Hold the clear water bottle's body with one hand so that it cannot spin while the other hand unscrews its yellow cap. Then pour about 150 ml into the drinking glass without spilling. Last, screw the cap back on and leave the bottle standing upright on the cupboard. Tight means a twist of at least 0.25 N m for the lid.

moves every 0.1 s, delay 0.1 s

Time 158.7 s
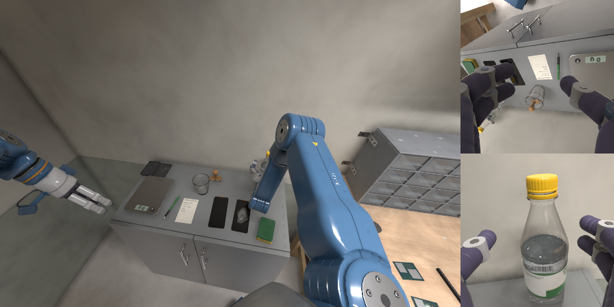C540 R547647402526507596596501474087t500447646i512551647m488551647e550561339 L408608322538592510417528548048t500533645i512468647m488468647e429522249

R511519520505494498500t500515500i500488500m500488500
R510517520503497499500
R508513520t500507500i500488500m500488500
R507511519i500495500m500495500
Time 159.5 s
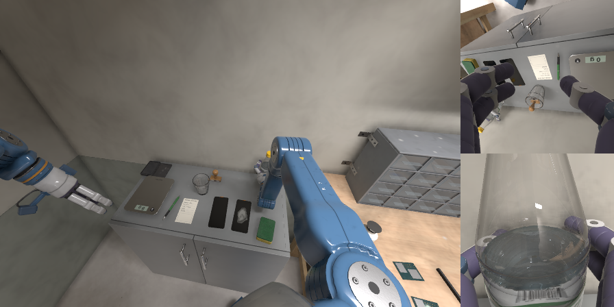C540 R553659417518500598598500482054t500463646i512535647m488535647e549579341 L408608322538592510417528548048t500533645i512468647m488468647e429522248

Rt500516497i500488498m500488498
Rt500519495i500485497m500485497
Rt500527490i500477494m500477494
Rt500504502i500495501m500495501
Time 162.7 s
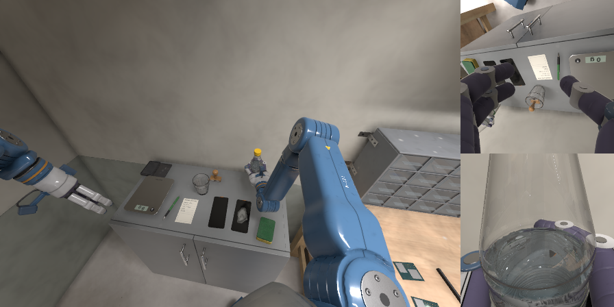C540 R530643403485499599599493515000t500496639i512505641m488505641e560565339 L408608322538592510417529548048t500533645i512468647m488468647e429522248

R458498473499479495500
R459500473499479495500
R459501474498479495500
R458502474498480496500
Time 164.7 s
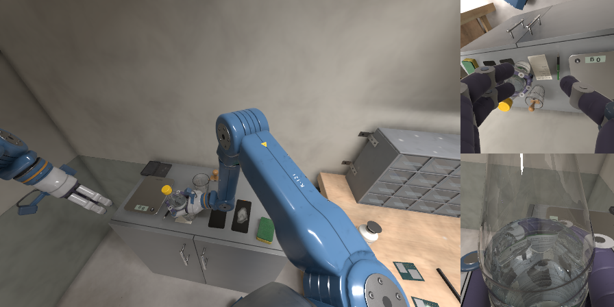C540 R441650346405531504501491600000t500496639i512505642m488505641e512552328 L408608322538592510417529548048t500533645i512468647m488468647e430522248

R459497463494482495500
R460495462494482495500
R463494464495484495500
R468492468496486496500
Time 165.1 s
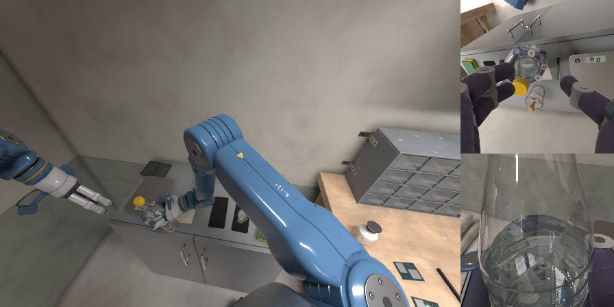C540 R423650331410537478476499597000t500496639i512505642m488505641e497552317 L408608322538592510417529548048t500533645i512468647m488468647e430522248

R475492473496489497500
R481492479497492497500
R490494487
hold
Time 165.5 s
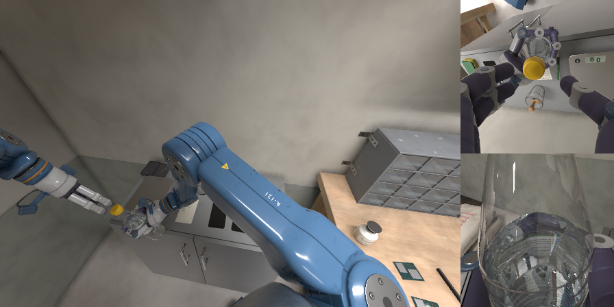C540 R413648322415539464463505593000t500496639i512505642m488505641e489553309 L408608322538592510417529548048t500533645i512468647m488468647e430522248

R501497497500499500500t500519489i500489495m500490497
hold
hold
L505506498t500496501i500505500m500505500
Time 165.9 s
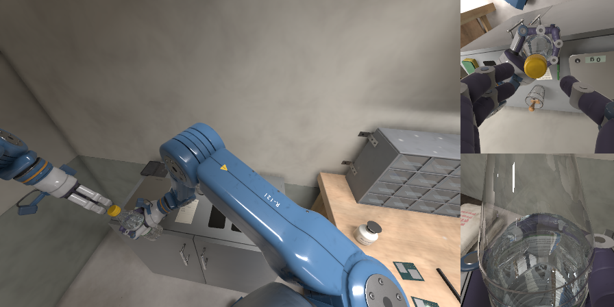C540 R412648321416539463462505592000t500496639i512504642m488505642e488553308 L408608322538592510417529548048t500533645i512468647m488468647e430522248

L508513499499499500500
L510518500499498499500t500499500i500501500m500501500
L510517501499498499500t500492498i500506499m500506499
R502498497500500499500 L509514500t500498500i500501500m500501500
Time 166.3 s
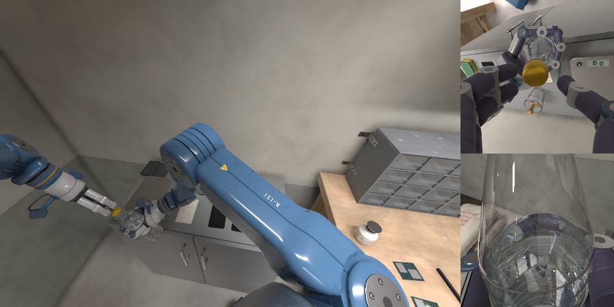C540 R413648321416539463462505592000t500496639i512504642m488505642e488553308 L410614323538592510416530546041t500530646i512472647m488472647e430524250

Rm500489495 L507510499500499500500t500499500
L505505498
hold
hold
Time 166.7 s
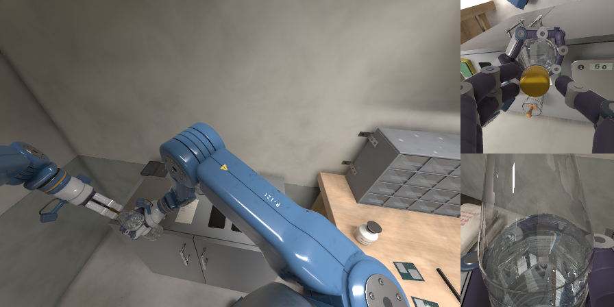C540 R413648321416539463463506593000t500496639i512504642m488505642e488552308 L412618323538592510416530545037t500528645i512474647m488473647e431525252

Lt500495500i500505500m500505500
hold
Li500505500m500505500
Lt500495500i500505500m500505500
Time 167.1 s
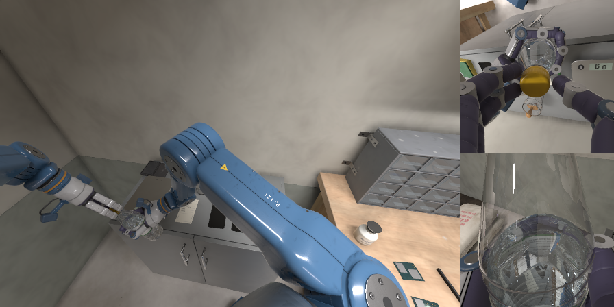C540 R413648321416539463463506593000t500496639i512504642m488505642e488552308 L412618323538592510416530545030t500524645i512477647m488477647e431525252

Lt500495500i500505500m500505500
Lt500495500i500506500m500506500
Lt500494498i500505498m500505498
Lt500482492i500515494m500514494
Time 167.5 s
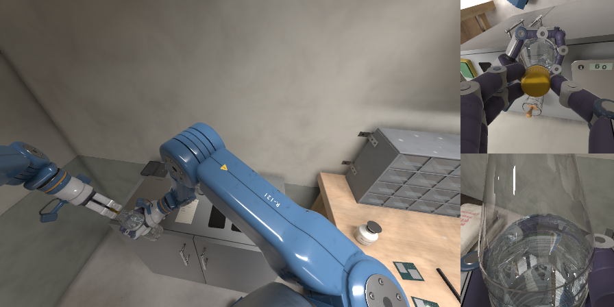C540 R413648321416539463463506593000t500496639i512504642m488505642e488552308 L412618323538592510416530545025t500521646i512480647m488480647e431525252

Lt500471484i500523489m500523489
Lt500468483i500525489m500525489
Li500526489m500526489
hold
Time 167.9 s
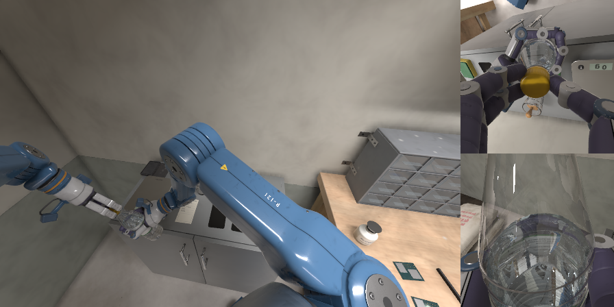C540 R413648321416540463463506593000t500496639i512504642m488505642e488552308 L412618323538592510416530545021t500519645i512481646m488481646e431525252

L503498498500500500500
L503498498498496500500i500525489
L502498498497491499500
L502498498496488499500
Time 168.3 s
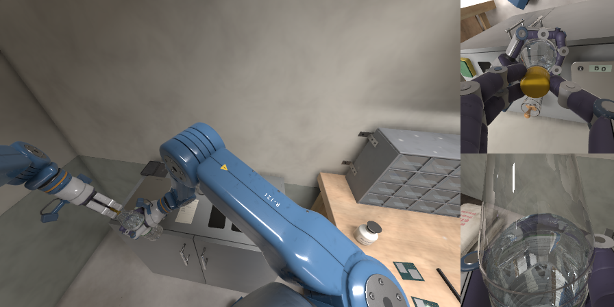C540 R413648321416539463462506592000t500496639i512504642m488505642e488552308 L412618323538592509414531541021t500519645i512481646m488481646e431525252

L502498498495487498500
L502498498494486498500
L502498498494484498500
Rt500520488i500489496m500489496 L502498498493484499500
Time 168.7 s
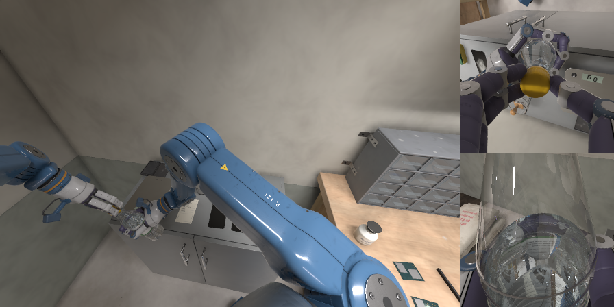C540 R413648321416539463462506592000t500497639i512504641m488504641e488553308 L412618323538592510409536522021t500519645i512482646m488481646e431525252

L502498497493484498500
L502498497493483498500
L502499498494484499500
L502498498496489499500
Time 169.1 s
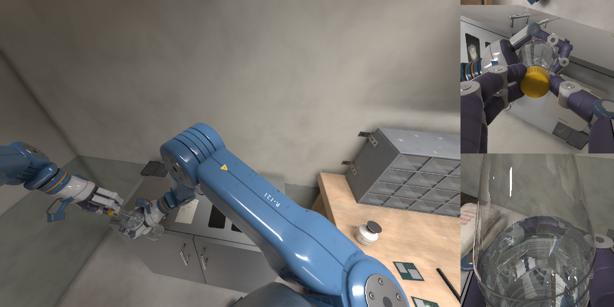C540 R413648321416540462461506592000t500497639i512504642m488504642e488553308 L412618323538592509408539498021t500519645i512482646m488481646e431525252

L502498498
hold
hold
L502498498495487499500
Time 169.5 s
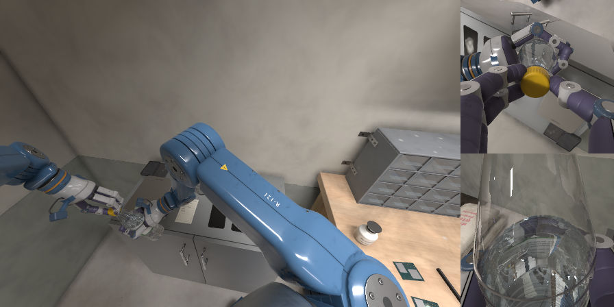C540 R413648321416540463462506592000t500497639i512504642m488504642e488553308 L412618323539592510408539491021t500519645i512481646m488481646e431525252

L502498497489473498500
L502498497484461496500
L502498497481453495500
L502498497478448494500
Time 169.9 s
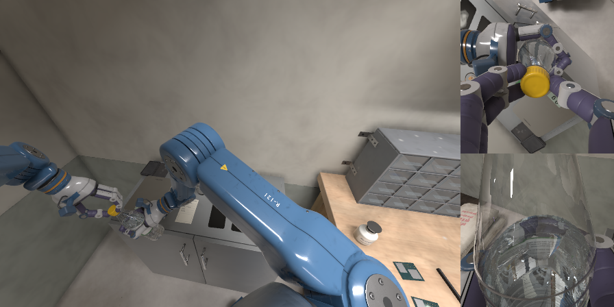C540 R413648321416540463462506592000t500497639i512504642m488504642e488552308 L412618323538592510422538450021t500519645i512481646m488481646e431525252

L502498497478447494500
L502498498478447494500
L503497498478447494500
L503497497478447494500
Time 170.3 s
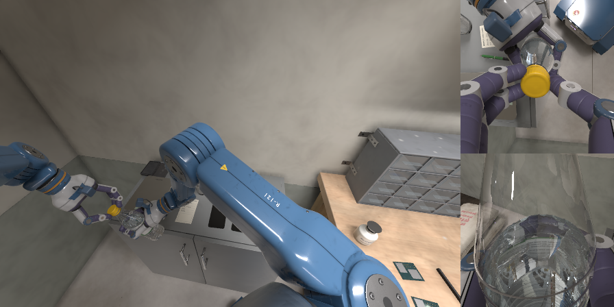C540 R413648321416540463462506592000t500497639i512504642m488504642e488552308 L412618323538592510483517403021t500519645i512481646m488481646e431525252

L503497497478448494500
L502498498478448494500
L502498498478447494500
L502498498478448494500
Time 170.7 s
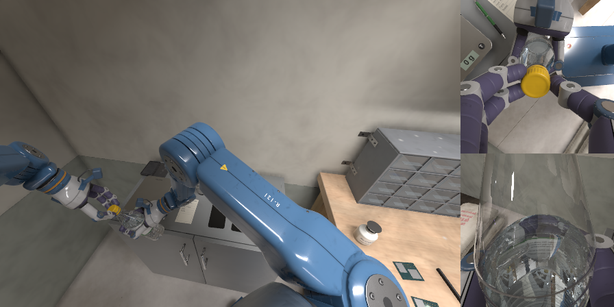C540 R413648321416540463463506593000t500497639i512504642m488504642e488552308 L412618323538592510554486417021t500519645i512481646m488481646e431525252

L503497498478447494500
L503497498478447494500
L503497498479448494500
L502498498479448494500
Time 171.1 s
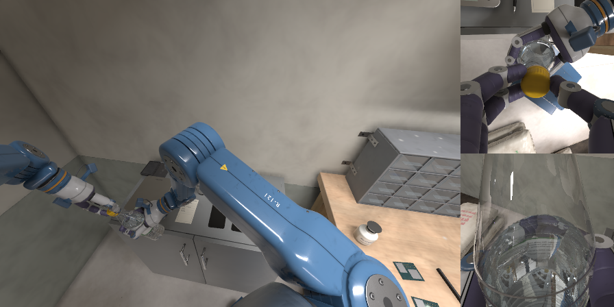C540 R413648321416540463462506593000t500497639i512504642m488504642e488552308 L413618323538592510592464484021t500519645i512481646m488481646e432525252

L502498499478447494500
L502498499478447494500
L502498499479448494500
L502497498479447494500
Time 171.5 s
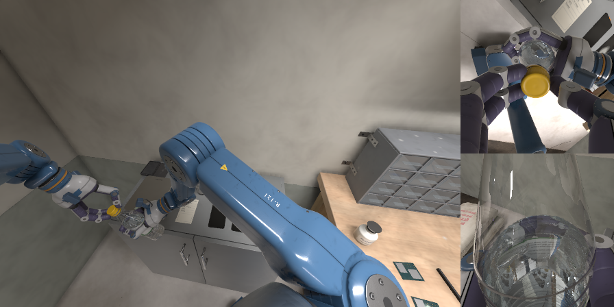C540 R413648321416540463462506592000t500497639i512504642m488504642e488552308 L413618323538592509571465561021t500519645i512482646m488481646e432525252

L501497498479447494500
L501498498479447494500
L501498498479448494500
L501498498479448494500
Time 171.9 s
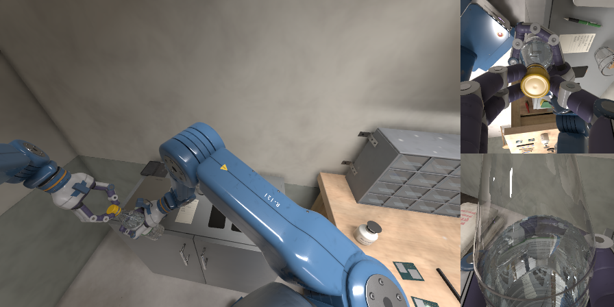C540 R413648321416540463462506592000t500497639i512504642m488504642e488552308 L412617324538592510506487599021t500519645i512481646m488481646e432525252

L501497498480450494500
L500493497487468496500
L498487496
L496484496
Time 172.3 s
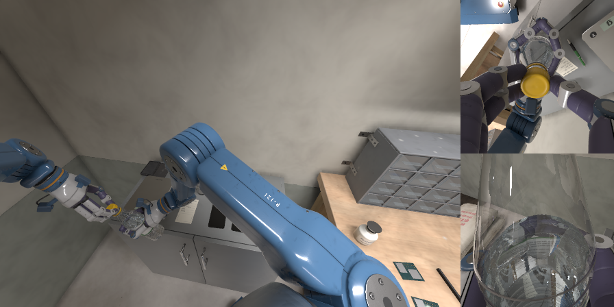C540 R413648321416540463462506593000t500497639i512504642m488504642e488552308 L411616323538592510452511587021t500519645i512481646m488481646e431525252

L497485496
L499490497
hold
hold
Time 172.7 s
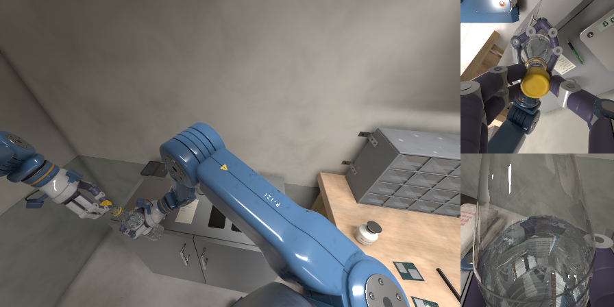C540 R413648321416539463463506593000t500497639i512504642m488504642e488552308 L410611323538592510452511587021t500519645i512481646m488481646e430523250

hold
R509498504502503499500
R517499511503508498500
R525500516504512497500
